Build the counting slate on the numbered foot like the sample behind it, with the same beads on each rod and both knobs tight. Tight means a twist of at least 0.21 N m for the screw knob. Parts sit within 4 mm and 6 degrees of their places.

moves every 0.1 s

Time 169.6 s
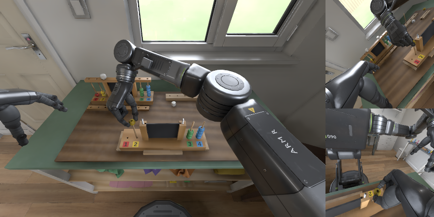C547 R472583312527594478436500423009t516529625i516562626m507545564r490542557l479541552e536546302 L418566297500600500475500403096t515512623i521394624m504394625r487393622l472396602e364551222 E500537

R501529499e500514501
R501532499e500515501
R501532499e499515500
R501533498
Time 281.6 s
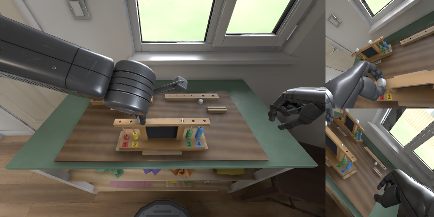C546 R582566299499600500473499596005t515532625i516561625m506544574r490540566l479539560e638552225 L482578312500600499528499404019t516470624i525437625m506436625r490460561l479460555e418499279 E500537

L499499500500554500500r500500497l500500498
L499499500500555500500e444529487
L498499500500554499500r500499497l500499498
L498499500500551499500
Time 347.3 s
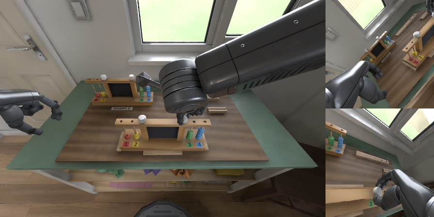C546 R519578312500600500552500586029t515525625i524568626m506568625r490543556l478541552e575494277 L419567298500600500475500403038t515480624i524428625m506427625r490460566l478461559e364552224 E500537

Rt500484500i500516500m500517500r500498506l500499504
Rt500489500m501511500
Rl500500502
R501499500r500500502
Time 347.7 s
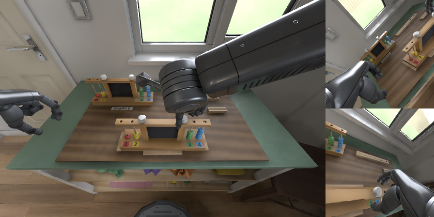C546 R519578312500600500552500586059t515510625i524584626m506584625r490541562l478540556e575494277 L419567298500600500475500403038t515480624i524428625m506427625r490460566l478461559e364552224 E500537

Rm500501500r500500502
Ri499500500r500500502l500500502
Rr500500502
R501499499r500500502
Rl501500501
R501498499
R501493500
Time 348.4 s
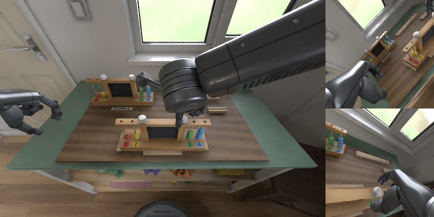C546 R519578312500600500552500586060t515509625i523584626m506584625r490540566l479540559e575494277 L419567298500600500475500403038t515480624i524428625m506427625r490460566l478461559e364552224 E500537

R501484500l500499501
R505474499
R513465498
R526465496e537504487
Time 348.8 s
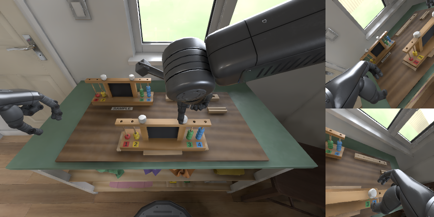C546 R521569312500600500552500586060t515509625i523584626m506584625r490540566l478539560e580492273 L419567298500600500475500403038t515480624i524428625m506427625r490460566l478461559e364552224 E500537

R541471495e549510484
R552481494e555516480
R556487494e557524480
R556492493e556530478
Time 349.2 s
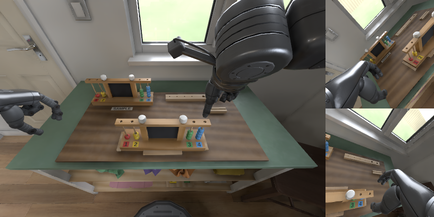C546 R538560310499600500551500586060t515509625i523584626m506584625r490540566l478539560e601498266 L419567298500600500475500403038t515480624i524428625m506427625r490460566l478461559e363552224 E500537

R556495494e552531474
R555497494e547530468
R551498494e541531470
R544500494e534535477
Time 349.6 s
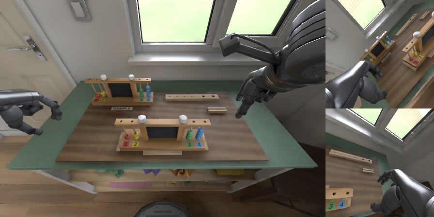C546 R560559308499600500551501586060t515509625i523584626m506584625r490540566l478539560e620511255 L418567298500600500475500403038t515480624i524428625m506427625r490460566l478461559e363552224 E500537

R535500496e525530483
R522501498e516520489
R510500499
hold
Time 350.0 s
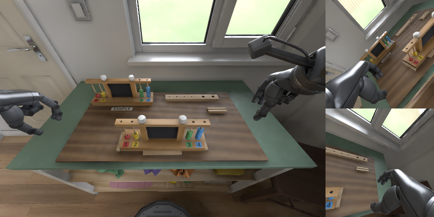C546 R569560307499600500551501586060t515509625i523584626m506584625r490540566l478539560e627520250 L418567298500600500475500403038t515480624i524428625m506427625r490460566l478461559e363552224 E500537

hold
hold
hold
hold
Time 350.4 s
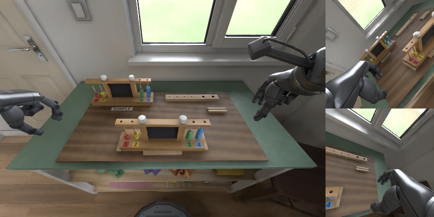C546 R569560307500600500552500586060t515509625i523584626m506584625r490540566l478539560e627520250 L419567298500600500475500403038t515480624i524428625m506427625r490460566l478461559e363552224 E500537

hold
hold
hold
hold
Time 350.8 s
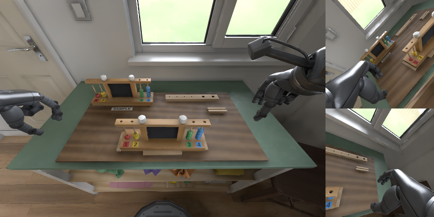C546 R569560307500600500552500586060t515509625i523584626m506584625r490540566l478539560e627520250 L419567298500600500475500403038t515480624i524428625m506427625r490460566l478461559e363552224 E500537

hold
hold
hold
hold
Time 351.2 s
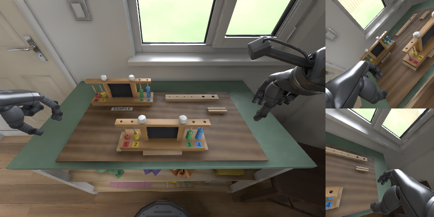C546 R569560307500600500552500586060t515509625i523584626m506584625r490540566l478539560e627520250 L419567298500600500475500403038t515480624i524428625m506427625r490460566l478461559e363552224 E500537

done
